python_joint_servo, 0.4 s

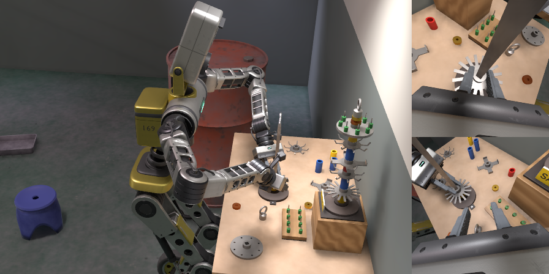R joints 106 73 -121 127 -85 29 -13, 407 -158 158, 36 63 -69, 87 -50 -1, 45. L joints 79 42 -107 122 -138 32 38, 396 1 82, 33 -66 -68, -90 -44 0, 27. Torso joints 365. Base. Camera 339 -1601 1205, -11 85 -52, 99 14 1
right.servo_j([1.855, 1.276, -2.112, 2.222, -1.487, 0.503, -0.232])
right.gripper.move(0.045)
left.servo_j([1.378, 0.739, -1.862, 2.122, -2.409, 0.555, 0.659])
left.gripper.move(0.027)
torso.move(0.365)
base.move(0.000, 0.000, 0.000)

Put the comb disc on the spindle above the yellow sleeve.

right.servo_j([1.855, 1.276, -2.111, 2.221, -1.485, 0.505, -0.234])
left.servo_j([1.383, 0.738, -1.869, 2.121, -2.413, 0.551, 0.665])
left.gripper.move(0.046)
